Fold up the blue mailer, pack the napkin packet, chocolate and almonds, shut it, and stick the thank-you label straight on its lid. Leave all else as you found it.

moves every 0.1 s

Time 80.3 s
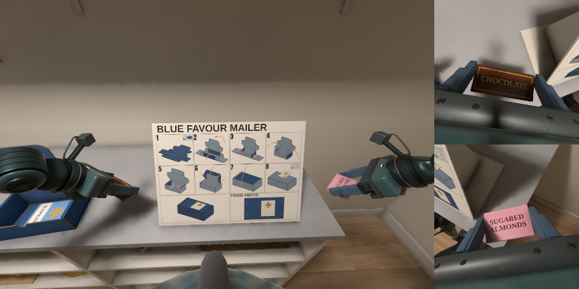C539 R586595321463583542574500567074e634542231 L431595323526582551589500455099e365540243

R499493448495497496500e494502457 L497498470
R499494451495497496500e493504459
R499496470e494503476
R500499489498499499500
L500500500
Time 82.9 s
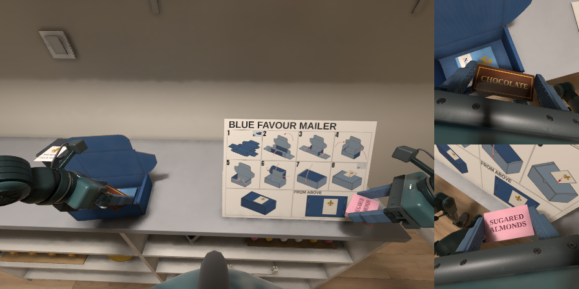C539 R586593305466587536572500569074e632544215 L431595318525583550589500455099e364543237

B495540509
B495540509
B495540510
R500500500 B494540510
B494540509
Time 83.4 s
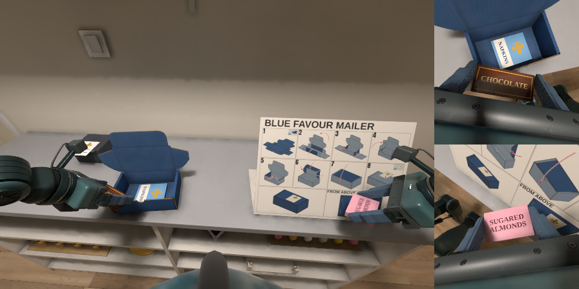C539 R586593305466587536572500569074e634544215 L431595318525583550589500455099e367543237

B495540509
B495539509
B495537509
B495536508
B496535508
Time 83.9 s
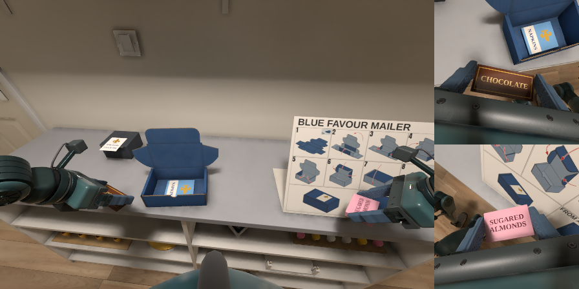C539 R586593305466587536572500569074e634544215 L431595318525583550589500455099e366543237

B496533508
B496531508
B496529507
B497527506
B497525505
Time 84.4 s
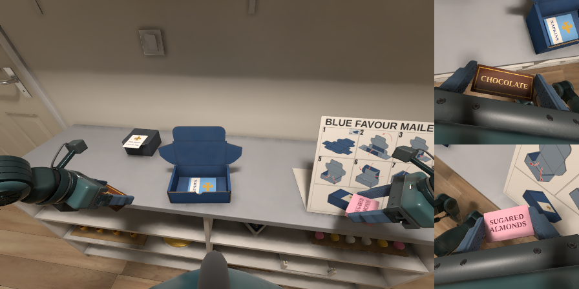C539 R586593305466587536572500569074e632544215 L431595318525583550589500455099e365543237

B497522505
B497519505
B498516504
B499513503
B499510502
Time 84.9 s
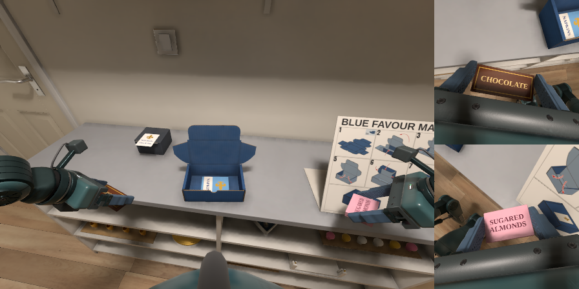C539 R586593305466587536572500569074e632544215 L431595318525583550589500455099e365543237

B499508502
hold
hold
hold
hold
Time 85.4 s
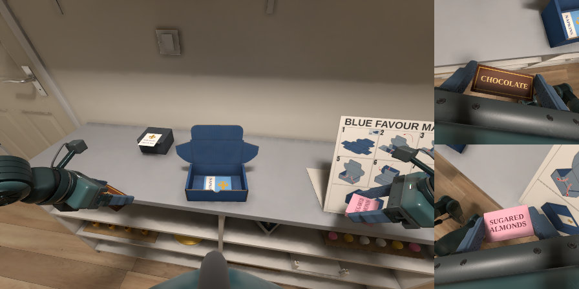C539 R586593305465587536572500569074e632544215 L431595318525583550589500455099e364543237

hold
R484501515504511501500 L522501509501496500500
R469503529507521502500 L544502519502492500500
R462504535508524504500 L553503523503490499500
R462502533508524504500 L550503521503490499500
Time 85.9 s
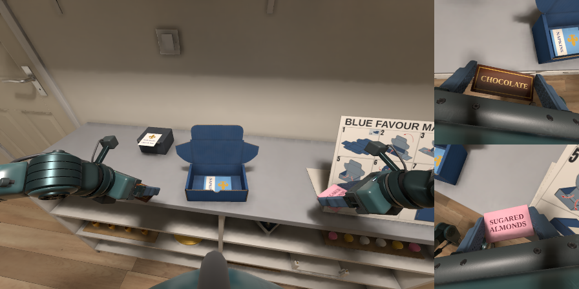C539 R574594316476582552589497546074e634543226 L448596325519581555594501466099e369536259

R462501532508524504500 L549502520504491499500e537487571
R461502534508524504500 L551502521504491499500e547491568
R461502535509525504500 L552502522503490499500e552497562
R461501534511526504500 L553502522503490499500e556502554
R471500524509519503500e471506564 L554502523504490499500e560504547
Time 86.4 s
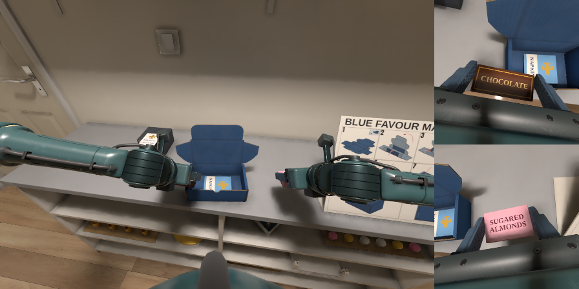C539 R554595334499571571600499503074e627545267 L475597336510578562599501483099e395532294

R486500510504509502500 L554502523504490499500e564506539
L554501522504491499500e562506530
L553502521503491499500e563509523
L538502516502493499500e545506513
L516501507e519502505
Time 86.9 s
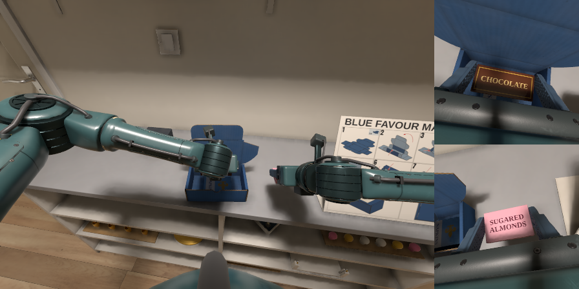C539 R553595335501570572600500498074e623545275 L500598346501575566600500499099e426535309

L502500501e502501500
hold
hold
hold
hold
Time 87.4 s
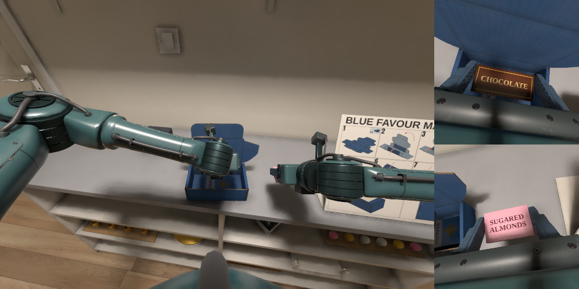C539 R553594335501570572600500498074e623545275 L500597346501575567600500499099e427535309

L499524499
L499546497500499500500
L500548497e509527502
L500533498e508516501
L500517499e503510500
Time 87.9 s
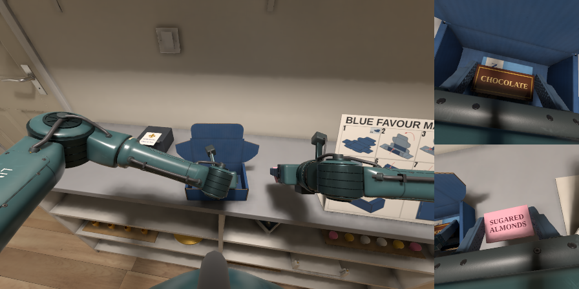C539 R553594335501570572600500498074e623545275 L499615346500575567600500500099e430545310

L500506499500500500511e501504500
hold
L500500500
hold
L499497500
L500480500
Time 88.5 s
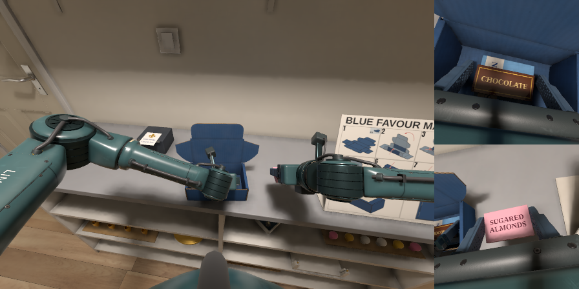C539 R553594335501570572600500498074e623545274 L499615346500574567600500500110e430546310

L500462501
L500453501e493472498
R496500501 L496455500500502500460e488470496
R474501505 L475465498499512501460
R450502511 L452476497497522503460
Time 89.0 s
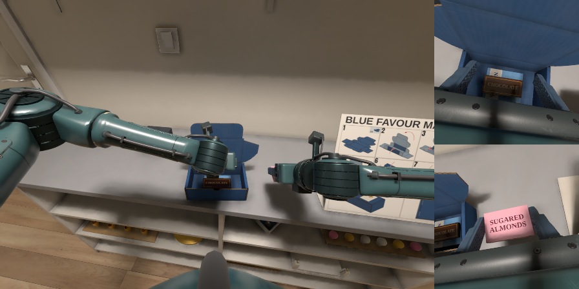C539 R548594336501570572600501498074e619545279 L495594345505575566600501492095e420532307

R436504513e446507559 L439483496496528503460
R436504513e442505552 L440484496496529503460
R443503511e444505540 L450486498496528503460
R449503510e449506530 L460489501497527503462e459490457
R452503510e451505523 L469490505497527503500
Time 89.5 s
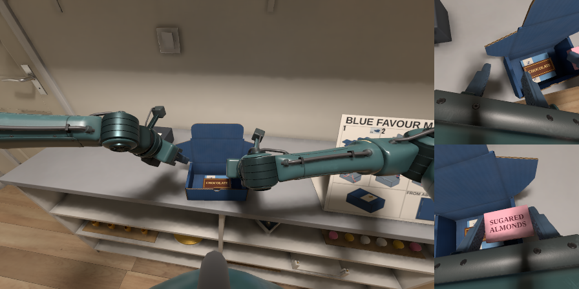C539 R521596342502570572600500498074e591549304 L470586344529579554586503449054e385526283

R454503509 L477492509497527503500
R455503509 L483495511497528503500
R467502507 L487496513497531504500e500515505
R484500503 L489495515496534504500e507520515
L493494517496536504500e516516523
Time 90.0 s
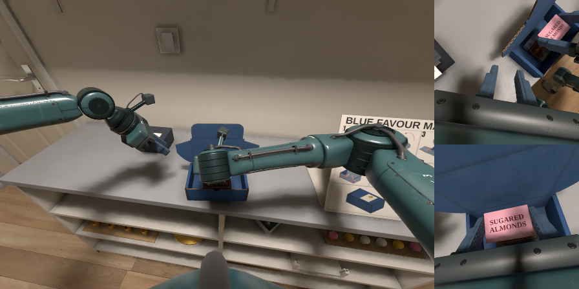C539 R499597347501570572600500498074e573551310 L458582351548584525543503410030e382531281

L497493521496539504500e529509533
L499493520496534504500e535503535
L500496512498520502500
L500499503
hold
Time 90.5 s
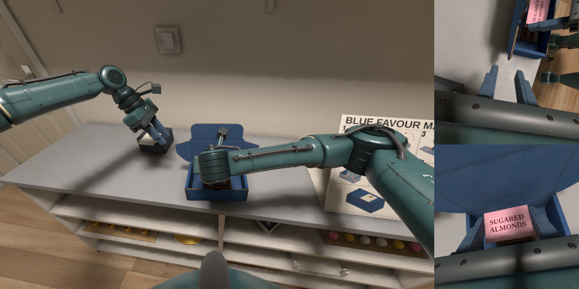C539 R499597347501570572600500498074e573551310 L457580358550587498498499400030e393533293

hold
hold
hold
L501500500
hold
hold
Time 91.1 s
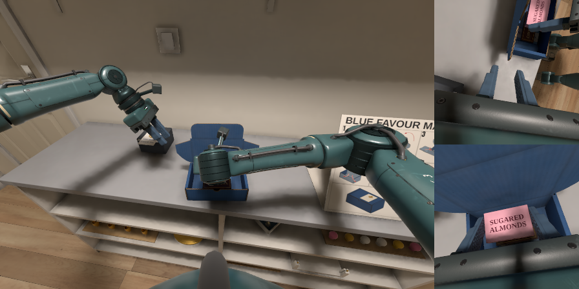C539 R499597347501570572600500498074e573551310 L458579358550587499498500400030e393533293

hold
R503521500
R505541499500499500500e504520496
R504542499e503520496
R501528499e498512498
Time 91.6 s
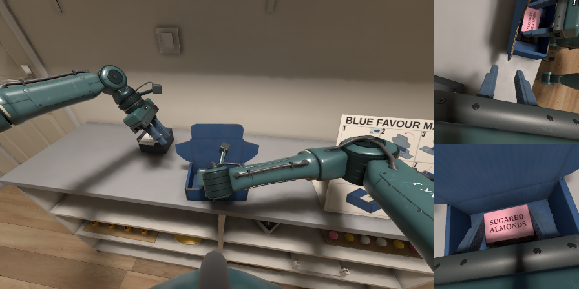C539 R501611346501570572600500499074e573557309 L458579358550587499498500400030e393533293

R500515499e499507499
R500505500500500500513
hold
hold
hold
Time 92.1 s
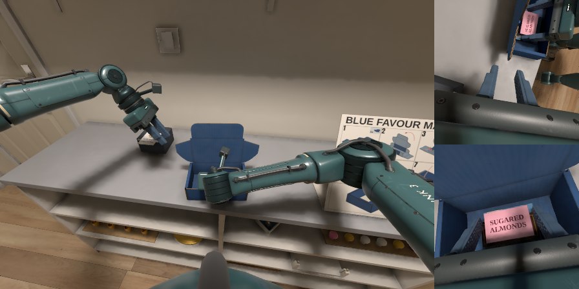C539 R501613346501569572600500499087e573559309 L458579358550587499498500400030e393533293

R500497500
R500482500
R500466500
R500458501e502478503
R504460500500498500460e510477501
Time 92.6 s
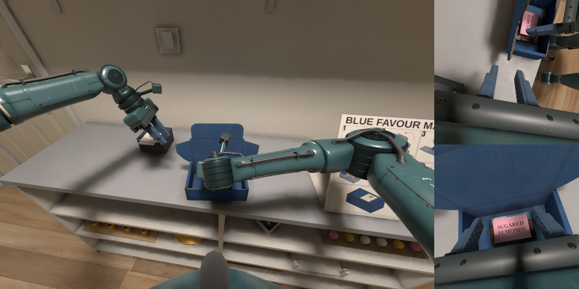C539 R501599347500569572600500500087e574553309 L458579358550587499498500400030e393533293

R524468500498487498460e541476490
R546478499496476496460e571476474
R557482498496470496460e586477457
R557483497495469496462
R550484499495470496500e561479447 Le500500500
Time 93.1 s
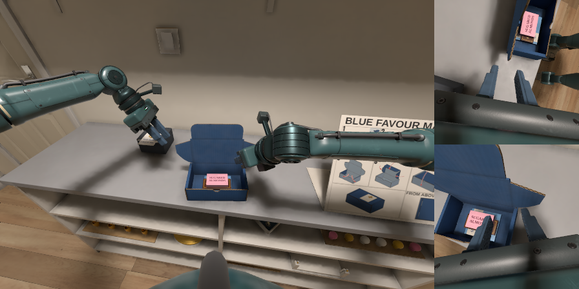C539 R522589345477575563592496539050e607542294 L458580358550587499498500400030e393533293

R543486502496471496500e544482453
R533488505496471496500
R522491508496470496500
R515494510496468495500
R513495512495466495500
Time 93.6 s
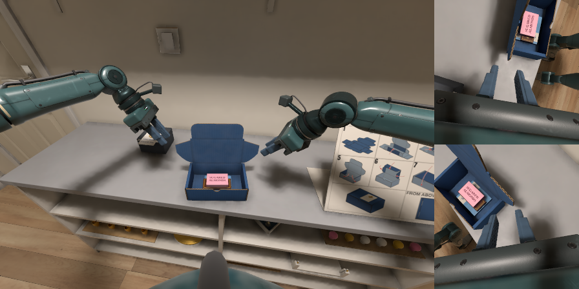C539 R539582349454582534553495585030e620536279 L458579358550587499498500400030e393533293

R511495513495465495500
R506494516495463496500
R502494516495464496500
R500496511497477497500
hold
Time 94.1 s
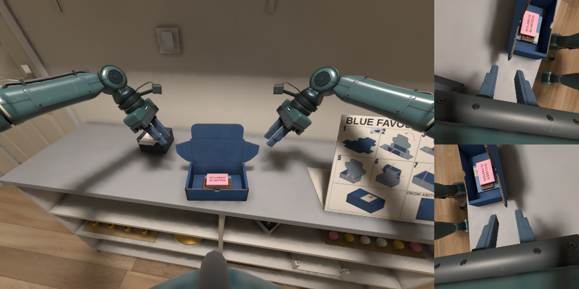C539 R541580355450586500502501600030e609537292 L458580357550587499498500400030e393533293

hold
hold
R500500500500500500500
hold
R493505500 L510505499
R480516499e493502506 L527514497
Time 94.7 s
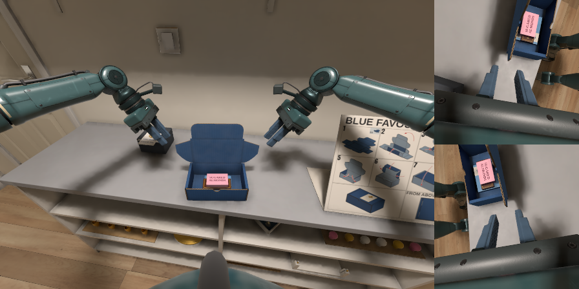C539 R541580356450586501502500600030e608538293 L459580358550587499498500400030e394534293

R474523498501501500492 L533520497501500500492
R481521499 L523521498
R490513499 L511515499
R497506500 L504508499
hold
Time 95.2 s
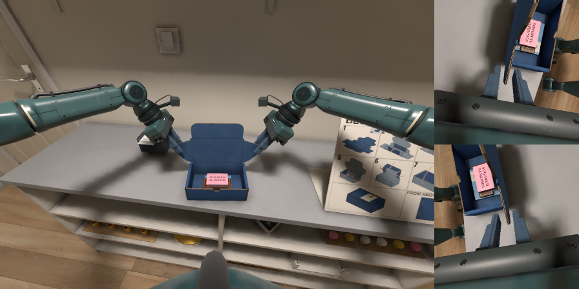C539 R532588355450586502503500600022e605540295 L469588356550587500499500400022e397537296

R500500500
R500500500500500500478 L500499500500501500478
hold
L500500501500500500500
hold
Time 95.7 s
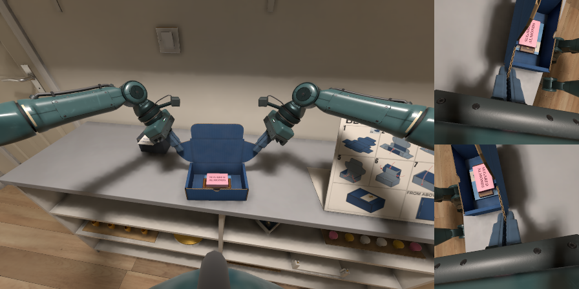C539 R532588355450586502503500600002e605540295 L469588356550587499498500400003e398537296

L500500500
hold
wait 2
R499500494500517500500 L501500494500482500500e488489490
R497500488500534499500 L502500488500465500500e478483481
R495500485500540500500 L504500485500460500500e483475482
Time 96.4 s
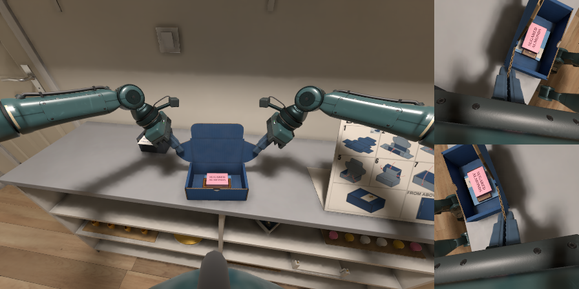C539 R532589353452586514526499596002e610538291 L470588354548587512523501403002e393533292

R494500488500538500500 L506500487500463499500e492475488
R493500490500535500500 L507500489500465499500e499475493
R491500490500534500500e496493503 L508500490501466499500e507478500
R490501490500534500500e491505509 L509500491501467499500e510490506
R489503491502534501500e487518514 L511502491503466499500e512507512
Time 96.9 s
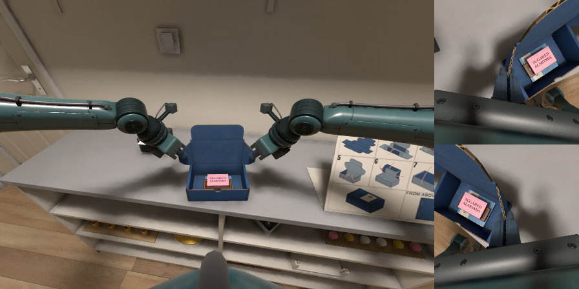C539 R529589347468586540576499565002e611534290 L472589349534586538574501432002e393522290

R488504492505534501500e481523519 L513503491506465498500e514521517
R486504492507535502500e473518523 L514503491508465497500e521527522
R485505492510536504500 L515504492510465495500
R486507491513533505500 L515507492514468494500
R490510491518521504500 L511510491519479495500
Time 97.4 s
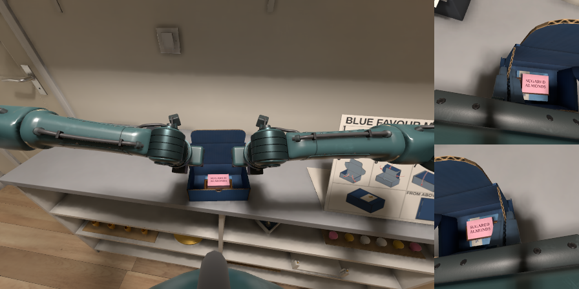C539 R523591342502575566600500498002e596543302 L478590343501576565600501498002e405532301

R494512490521509502500 L507512491522491496500
R496513490522501500500e487517505 L504513491522499498500e514519507
R497513492521498499500e488516504 L502514491521503500500e513519506
R498513494519496497500e490515503 L502513492519505501500e512520506
R498511494515495496514e494509503 L502512494515505501500e510517504
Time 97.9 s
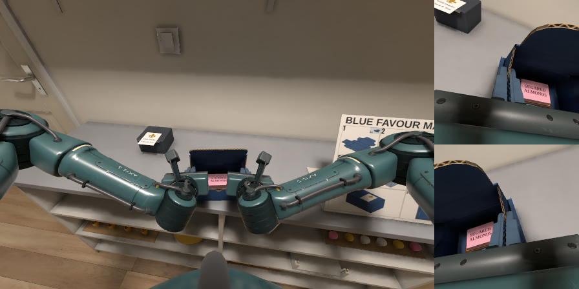C539 R522597338506544590600504491002e589552305 L479596339498544590600497504002e413542305

R498506497508496497500e495506501 L503507496508503501500
Re498504500 L503504498
hold
R500497495496499499500
R500488480488498498500
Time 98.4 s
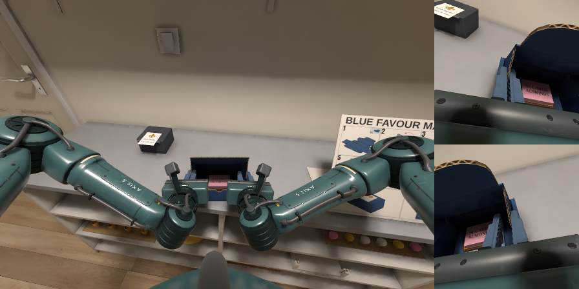C539 R521598337504538593600502495016e588554305 L480598338499536593600498502002e415545306

R504480469481497498500e512482496
R514481472478499498500e522477492
R523486483479497495528 L499502501499500501500
R525486497483483484500
R521482507487469476500
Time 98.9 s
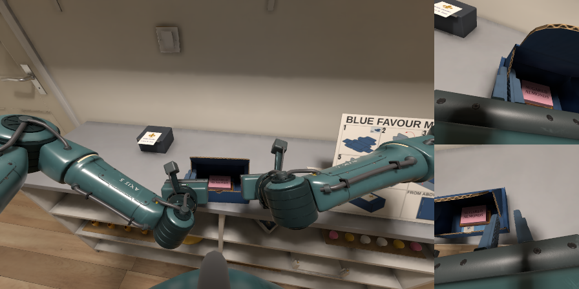C539 R529589326501568574599490508030e601541298 L480597338501537593600497500002e415544306

R517480512489463473500
R513478516489461472500e523466475
R507472522488461472500
R498468526489462473500
R486469526489463474500
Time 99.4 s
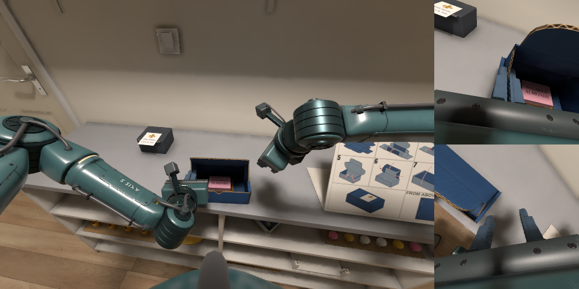C539 R534576336494583555556458571044e610525289 L480598338501537593600497500002e415544306

R474476521490467476500
R458486512493475482500
R445496504495483488500e443485529
R439502499497487491500e438488526
R445505495498490493500
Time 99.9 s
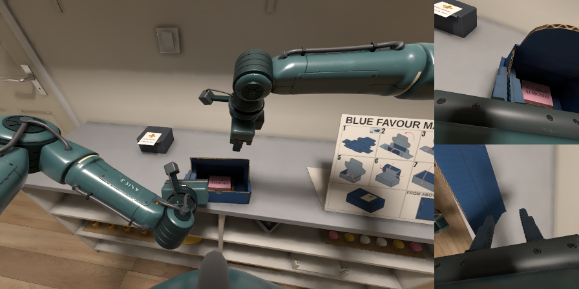C539 R514569342499591542511458590044e583515302 L480597338501537593600497500002e415544306

R467511487501495496500
R487518482503498499500
R498524484
R500527491
R501530499
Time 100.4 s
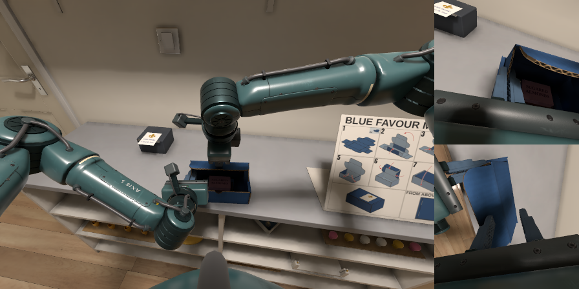C539 R502576335501590543502457590044e575517306 L480598338501536593600497500002e415545306

R501528504
R501519505
R500507503501501500500
R500493499e500493498
R500483497e502488496
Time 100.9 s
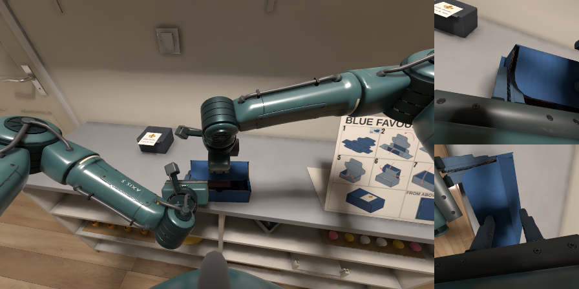C539 R502584335502590543502457590044e574519307 L480598338500537593600498501002e415545306

R500479499e503487495
R501483501e503491496
R501490502
hold
hold
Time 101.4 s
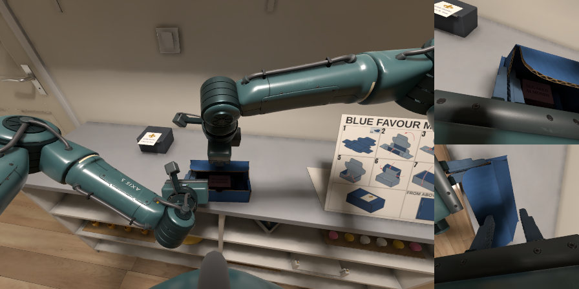C539 R502576335501590544502456590044e575515305 L480598338500537593600498501002e415544306

hold
R498506496502500500500
R496510492503500500500 L500501500500500500514
R497508493
R499503497501500500500
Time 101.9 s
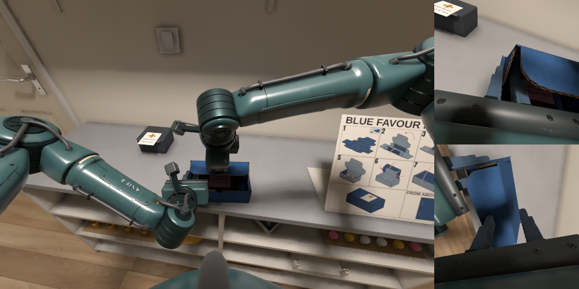C539 R501579333501589546502454589044e573516306 L480598338500537593600498501015e415545306

hold
L500498498498500500500
L499489483490501501500
Re501500500 L495480469482503502500e484476493
L486481470479502502500
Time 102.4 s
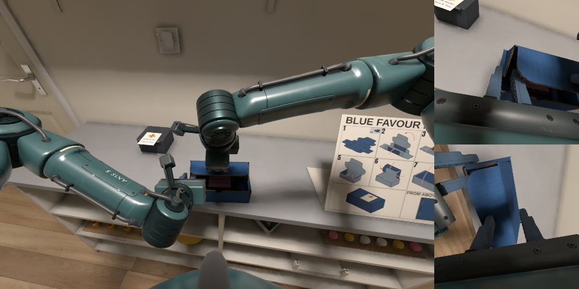C539 R501579333501588547502453588044e573516306 L478593330502553585600499498016e411540304

L475488482479501501500
R500503499 L467497503477502495500
R500505498 L463502521473503487500
R500506497 L470504535472503483500
R500506497 L485502545473505483500e479508479
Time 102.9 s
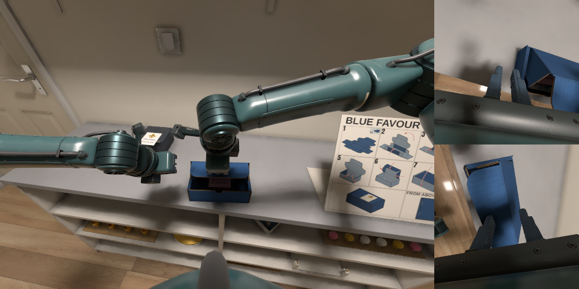C539 R501580332502588547502453588044e573517306 L463592338518583553598481497016e385533285

R500506497 L498502551475507485500e501518504
R500506497 L504503547476508486500e515517518
R500505497 L507503540478507487500
R500505497 L509502536480506488500
L519503532482507488500
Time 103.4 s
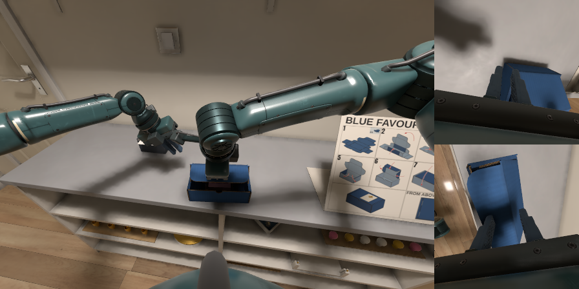C539 R501583330501588547502453588044e573518307 L466593360544589512590456498016e393540293

R500502500 L539505526484508487500
R500501500 L556509517486508488497
L563513509488507489500
L559522500492505492500e553519517
L551536491497503496500e535519507
